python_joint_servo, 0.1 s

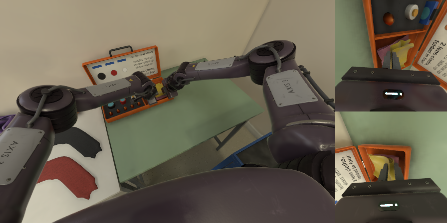R joints 92 31 -123 77 -30 -9 36, 676 -162 50, 53 15 -84, -83 -15 -55, 17. L joints 84 -3 -113 56 -45 -20 66, 663 -70 50, 56 -10 -82, 83 15 55, 4. Torso joints 739. Base. Head -16 54. Camera 128 -22 639, 56 -16 -82, -27 -96 0
right.servo_j([1.602, 0.543, -2.150, 1.344, -0.530, -0.166, 0.634])
right.gripper.move(0.017)
left.servo_j([1.464, -0.053, -1.977, 0.982, -0.785, -0.350, 1.154])
left.gripper.move(0.004)
torso.move(0.739)
base.move(0.000, 0.000, 0.000)
head.move(-0.278, 0.949)

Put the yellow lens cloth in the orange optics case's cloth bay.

right.gripper.move(0.023)
left.gripper.move(0.020)
head.move(-0.280, 0.949)
